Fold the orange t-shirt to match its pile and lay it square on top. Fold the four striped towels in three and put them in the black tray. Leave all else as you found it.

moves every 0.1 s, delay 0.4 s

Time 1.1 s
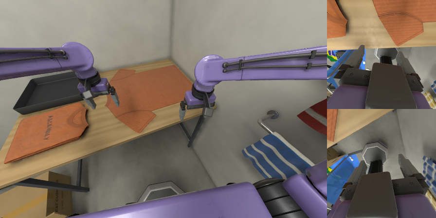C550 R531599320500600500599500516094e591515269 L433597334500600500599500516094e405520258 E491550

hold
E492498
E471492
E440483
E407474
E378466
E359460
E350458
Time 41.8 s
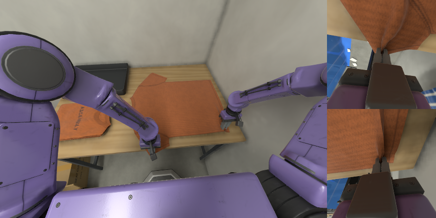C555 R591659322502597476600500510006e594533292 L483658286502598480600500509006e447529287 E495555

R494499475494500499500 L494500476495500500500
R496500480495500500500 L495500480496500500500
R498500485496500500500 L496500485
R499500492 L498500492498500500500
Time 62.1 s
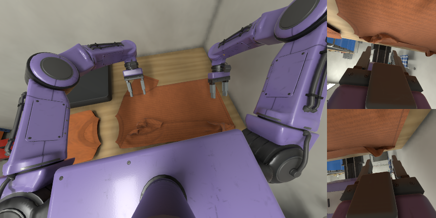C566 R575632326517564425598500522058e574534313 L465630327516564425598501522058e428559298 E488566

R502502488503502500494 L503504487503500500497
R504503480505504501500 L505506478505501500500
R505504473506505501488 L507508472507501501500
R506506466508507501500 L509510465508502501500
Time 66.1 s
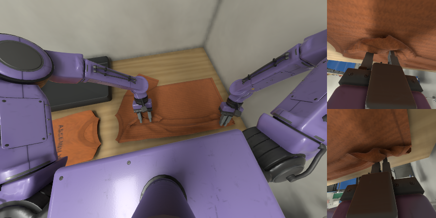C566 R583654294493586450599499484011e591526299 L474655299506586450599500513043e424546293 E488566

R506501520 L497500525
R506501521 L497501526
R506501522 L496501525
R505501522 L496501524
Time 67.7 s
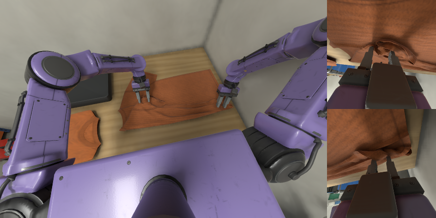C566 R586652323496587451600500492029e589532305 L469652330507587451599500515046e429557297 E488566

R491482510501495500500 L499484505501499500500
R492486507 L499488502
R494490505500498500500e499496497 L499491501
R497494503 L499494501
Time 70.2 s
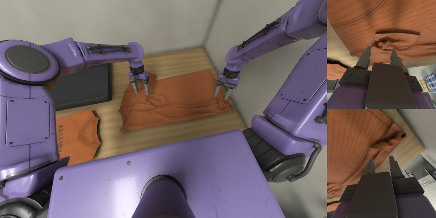C566 R581639329503593464582477447044e573519300 L468641337504595468595487473058e423549294 E488566

R502500497504518492500 L500500500505513496503
R502500497504519494500 L499499500505512497500
R503500498505519496503 L500499500505512498504e492500498
R504500497505519497500 L501500500504512499500
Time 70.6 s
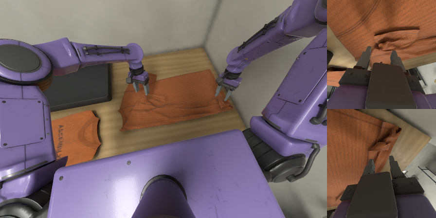C566 R582639328505594467566473430044e570517300 L468641338504596473590484459058e421548293 E488566

R503500497504519497500 L500501500504511499500
R503500497504520496500 L500501500504511499500
R503501497504520496500 L500500500504512499500
R503501496505520497500 L500500500504512499500
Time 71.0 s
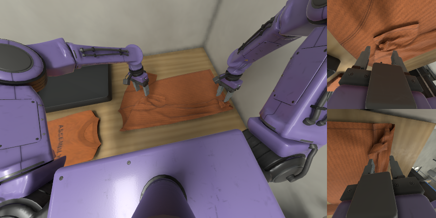C566 R583639328505596471545472415047e565516299 L468641338504598478581484444063e419548293 E488566

R504501496505519497500 L500501500504512499503
R504501496505519497500 L500501500504511499500
R504501497504520497500 L500501500504511499500
R503502497504520497500 L500501500504511499500
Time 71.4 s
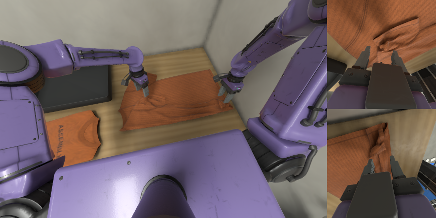C566 R584639326503597476520476405047e564515298 L468641338502598483571486431063e417548292 E488566

R503502497504520497503 L500501500503512499500
R503502497505520496500 L500501500503512499500
R503501498505520496500 L500502500504512499503e494504499
R503502498504519497500 L500502500504511499500
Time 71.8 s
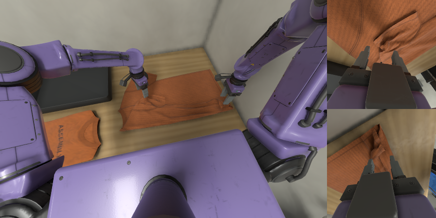C566 R586640325501598482491482402047e562514297 L468642338501599488559490420066e415547291 E488566

R502502498504519497500 L500502500504510500500
R503502499503520498500e501499500 L500501501503509500500
R503503499503520499500 L500502500502508500500
R503504499503520500500 L500503500501507500500
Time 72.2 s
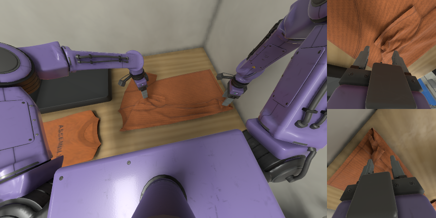C566 R587640324502599487468488406050e560514296 L468642338501600492547492412069e414548291 E488566

R502505499503520499500 L500504500501506500500
R502504500502520499500 L500504500501506500500
R502505500502520499500 L500505499501506500500
R502505500503520500500 L500505500501506500500
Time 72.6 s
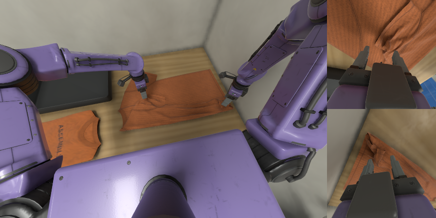C566 R588641324501600491445493417050e561513296 L468643338501600496536496407069e413548291 E488566

R502506499503521500500 L500506500501506500500
R502506499503520500500 L500506500502506500500
R502507499502520499500 L500506500502506500500
R502506500502518499500 L500505500501506500500
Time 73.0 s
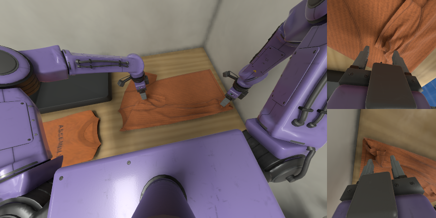C566 R589643324500600494425496434050e561514297 L468644338500600497528497404069e413549291 E488566

R502505500502516499500 L500505500501505500500
R501504500502512500500 L500504500501504500500e498505501
R501503499501509500500 L500503499501503500500e498505501
R500502500501505500500
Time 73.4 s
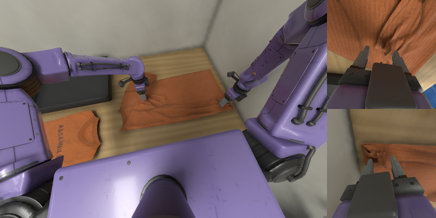C566 R589645323499600498410498456050e562515299 L468647338500600499520499402069e412550291 E488566

hold
hold
L500500500
hold
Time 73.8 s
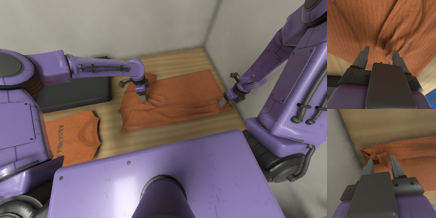C566 R590647323500600500404500474050e563516300 L468648338500600500514500401069e411552292 E488566

hold
R500501500 L500502500
R500503500 L500504500
R500506500 L501507500
R500509500 L501509500
R500511500 L501511499
R499511500499500500500 L501512499
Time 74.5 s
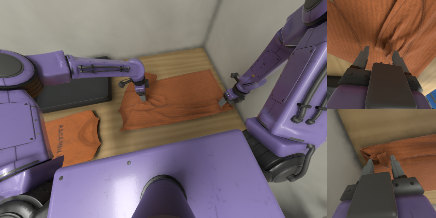C566 R590647324500600500403500474050e563516300 L468649338500600500514500401069e412552292 E488566

R499511500 L501512500
R499510500 L501511500
R500508500 L501509500499501500500
R500505500 L501506499
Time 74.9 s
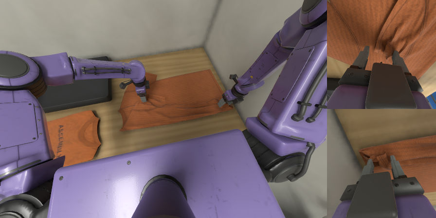C566 R590651323500600500403500474050e565519302 L468652338500600500514500401069e413554293 E488566

R500503500 L500503500
hold
hold
hold
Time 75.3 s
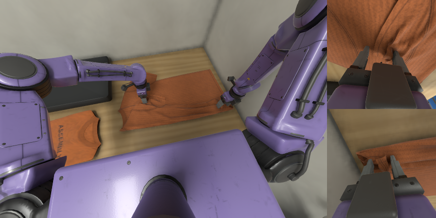C566 R590654323500600499403500474050e567521304 L469656338500600500514500401069e414556293 E488566

hold
R500500500500500500490 L500500498501499500490
R500500500500500500490 L501500496501499500480
R500499500500500500490 L501500495
R500499499500500500490 L501500495500500500490
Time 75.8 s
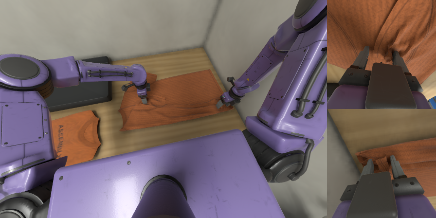C566 R590655324500600499403500474050e567521305 L469657338500600499513499401069e414557294 E488566

R500500500501500500494 L501500495
R500500500501500500490 L500500495500500500490
R499500500 L501500495e497501499
R500500500500500500492 L501500495500500500490
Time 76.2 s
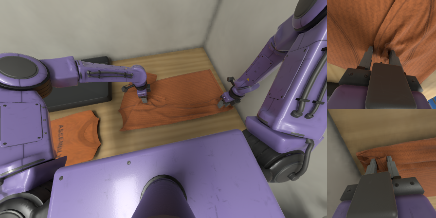C566 R590655324500600499403500474030e567521304 L469657337500600500514500401039e414556293 E488566

R499500500 L501500495
R500500500500500500495 L500500495500500500490
L500500495
R500500500500500500495 L500500495500500500495
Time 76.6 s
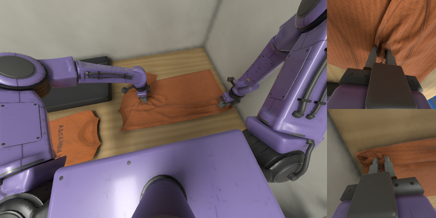C566 R589655324500600500403500474012e568521304 L469657335500600500514500401019e413556293 E488566

L501500495500500500495
L500501495
hold
hold
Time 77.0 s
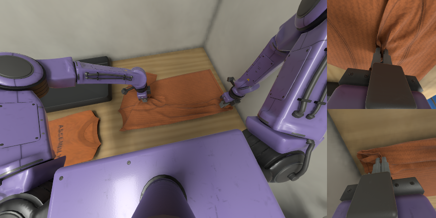C566 R589655324500600500403500474003e568521304 L470656333500600500514500401008e413555293 E488566

hold
hold
hold
R500498499501499500500 L500498499501500500500
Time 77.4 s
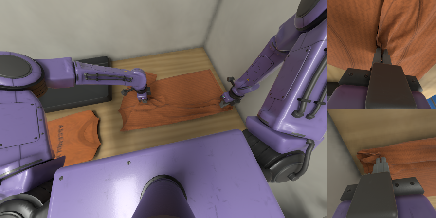C566 R589655324500600500403500474003e568521304 L470657332500600500514500401008e412554292 E488566

R500496498501498500500 L501496498
R500493496501496500500 L501492496502500501500
R500492495502495500500 L500490495503500501500
R500489494503493500500 L500487494504500501500
R500488493503492500500 L500485494504500501500
R500487493503492500500 L500483493505500501500
R500488493503492500500 L500484493505500501500e497485493
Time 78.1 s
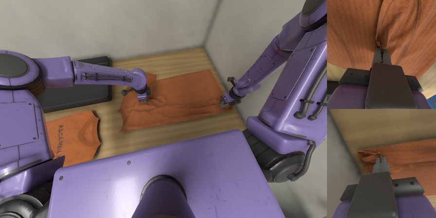C566 R589653323500600501404500471003e569519302 L470655331499600502514502401008e412551291 E488566

R499489493502493500500 L500485494504500501500e497488494
R500490494502493500500 L501487495503500501500
R500492495502495500500 L500490496503500501500
R500494497501496500500 L500493497
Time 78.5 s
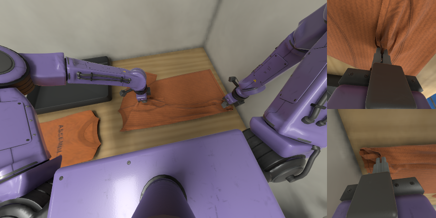C566 R589649321500600505407501463003e571515297 L470650329498600507514508401008e412547290 E488566

L500496498
R500499500500499500500
hold
R500500500
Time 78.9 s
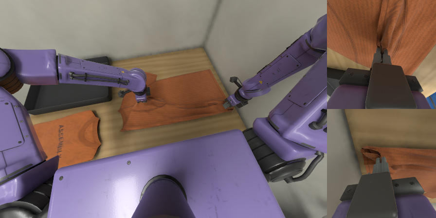C566 R589646318499600508411503455003e573512291 L470645327497599513514513402008e411542287 E488566

hold
hold
hold
L500500501
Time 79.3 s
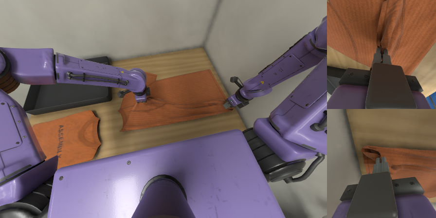C566 R589645318499600508411503454003e573511290 L470644326497599513514513402008e411541287 E488566

R500500502 L500500502501500500500 B499500500
R499500503 L499500503 B498500500
R499499504 L499499504 B496500500
R499499505 L499499505 B495500500
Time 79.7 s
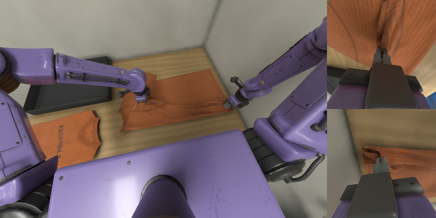C566 R589645318499600508411503454003e573511291 L470644327497599513514513402008e411542287 E488566

R499500506 L499500506 B494500500
R498500508 L498500508 B493500500
R498500510 L498500510 B491500500
R497500511 L497500511 B490500500
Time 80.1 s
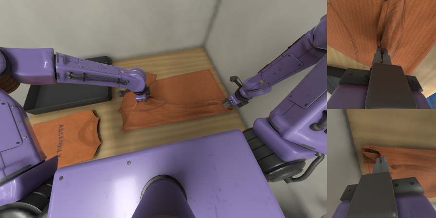C566 R589645319499600508411503454003e572511291 L470644328497599514514514402008e411542287 E488566

R497500511 L497499511 B489500500
R497499513 L497500512 B489500500
R497499514 L497500514e499508503 B488500500
R497500515 L497500516 B487500500
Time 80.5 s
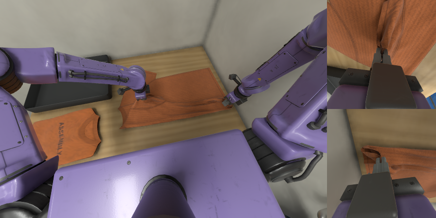C566 R588645322499600508412503453003e571512293 L469644331497599514514514402008e411542288 E488566

R497500516 L497499516 B486500500
R496500517 L496499517 B485500500
R496500517 L496500517 B484500500
R496500518 L496500518 B484500500
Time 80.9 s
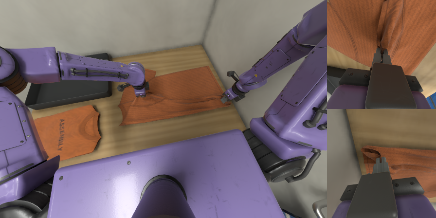C566 R587645328499600508411503454003e567514295 L468644337497599514514514402008e411545289 E488566

R496499518 L496500518 B484500500
R496499519 L496500519 B484500500
R496500520 L496500520 B483500500
R496500520 L496499520e503511505 B483500500
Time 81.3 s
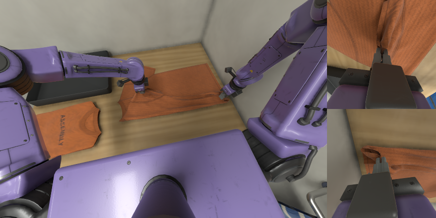C566 R586645334499600508411503454003e565515299 L467644342497599514514514402008e411547290 E488566

R496500520 L496500519 B483500500
R495500519 L496500520 B483500500
R495500520 L495500520 B483500500
R496500519 L496499519 B483500500
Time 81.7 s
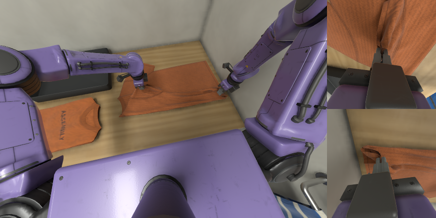C566 R584645342499600508411503454003e561518302 L465644350497599513514514402008e413550292 E488566

R496499519 L496500519 B483500500
R496499518 L496500518 B484500499
R496499518 L496500518 B485500499
R497500518 L496500517 B485500500
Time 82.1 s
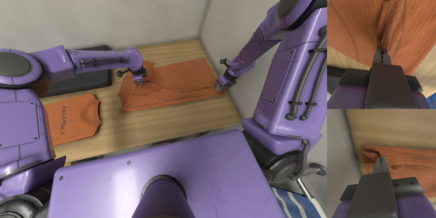C566 R583645348499600508411503454003e558520305 L464644357497599514514514402008e414553294 E488566

R497500517 L497500517 B486500500
R497500515 L497499516 B487500500
R496500514 L497500515 B487500500
R496500514 L497500514 B488500500
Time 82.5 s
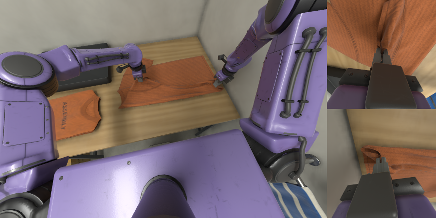C566 R581645356499600508411503454003e556524307 L462644365497599514514514402008e418557295 E488566

R497500513 L497500512 B489500500
R498500512 L497500511 B490500500
R498500510 L497500511 B491500500
R498500509 L498500509 B493500500
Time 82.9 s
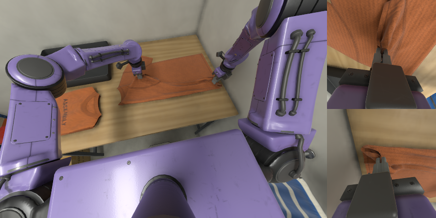C566 R580645362499600508411503454003e554526309 L461644370497599514514514402008e421560296 E488566

R498500508 L498500508e503509502 B494500500
R498500507 L498500507 B495500500
R499500504 L499500505 B496500500
R499499503 L499500503 B497500500
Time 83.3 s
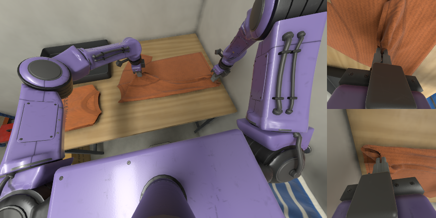C566 R579645365499600508411503454003e553528311 L460644374497599514514514402008e422562297 E488566

hold
R500500501 L500499501
hold
hold
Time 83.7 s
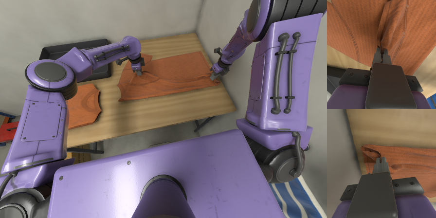C566 R579645368499600508411503454003e553529312 L459644376497599514514514402008e424564298 E488566

hold
hold
hold
hold
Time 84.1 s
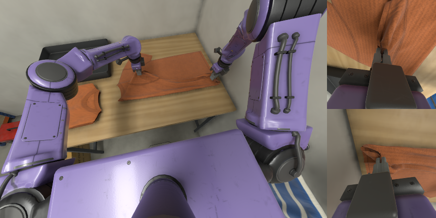C566 R579645368499600508411503454003e553529311 L459644377497599514514514402008e424565298 E488566

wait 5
R500498499500498500500 L500496497
R500497498500496500500 L500490494
R501495496499493499500 L500483490499499500500
R502493494499490499500 L500478486498499499500
R503491493499488499500 L501474482498498499500
R503490492499487499500 L501471479498498499500
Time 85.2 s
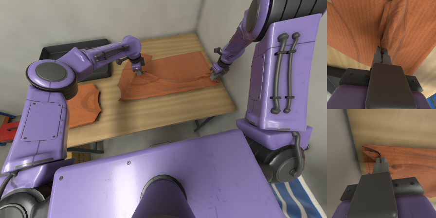C566 R579645368499600508412503452003e553529311 L459643376497599514514514402008e423563297 E488566

R503491491498486499500 L501470476497498499500
R503491491498485499500 L501471475e484479489
R503492490498485499500 L502474474497499499500
R503492490498485499500 L502477473497498499500
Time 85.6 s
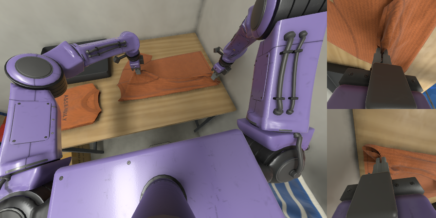C566 R579642366499600507419503442003e554526309 L460635371497599512516512402008e419555295 E488566

R503493489499485499500 L502479472497498499500
R504494489499485499500 L502480471497498500500
R504494488499484499500 L503481469497499500500
R504494487498483499500 L503482467497499500500
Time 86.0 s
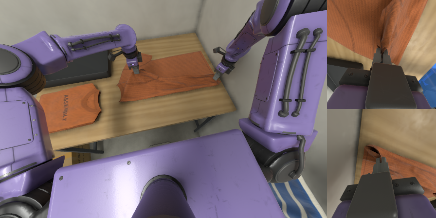C566 R581639362499600505432503427003e556523307 L460624361498600509517509402008e413547290 E488566

R504494486498483499500 L504483466497499499500e487485485
R504494486499483500500 L504484465497499499500e487487485
R505495486499483500500 L504486464497499499500e488487484
R505496486499483500500 L504488463497499500500e490486484
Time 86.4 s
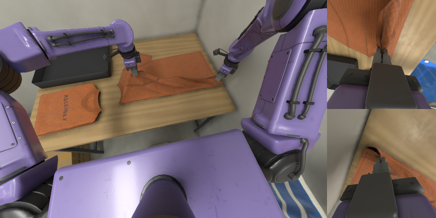C566 R582636358499600503448502415003e558520304 L461617350499600506520506402008e409539285 E488566

R505497485499483499500 L504490463497499500500e491487484
R504497486499484499500 L505492464497499500500e491489485
R504499485498485499500 L505497464497499499500
R504500486498487500500 L505501465497499499500
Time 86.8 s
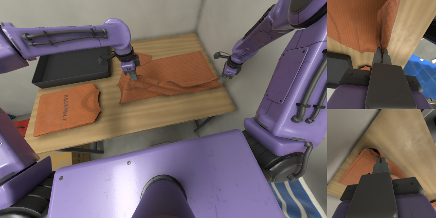C566 R584635354499600502465501406003e561517301 L463612339500600504521504402008e405535280 E488566

R505502486498489500500 L505506465496499499500
R505503486498490500500 L505508465496500500500
R505504485498490500500 L505512465496500499500e494500495
R504505485499490500500 L505515465496500499500e494502497
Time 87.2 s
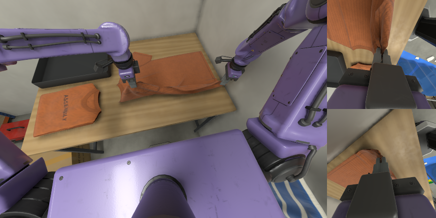C566 R585634348500600500486500401003e563515298 L464609325500600501522501402008e402531274 E488566

R504506485499490500500 L505518465496500499500e495503499
R504506486498490499500 L505519466496500499500e498502500
R504507485498490499500 L506519467497500499500e499503502
R504508486498491500500 L506519468497500499500e500504503
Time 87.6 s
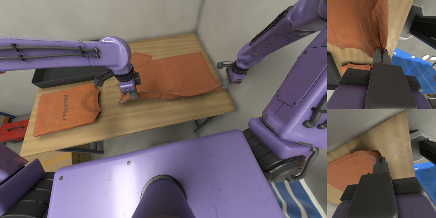C566 R587635343500600498500498400003e566514296 L466612312501600497522496403008e399529271 E488566

R504508485498493500500 L505520470496500499500
R504508486 L504521471496500499500
R504509486499498500500 L504522473496500500500
R504510486498499500500 L504523473497500500500
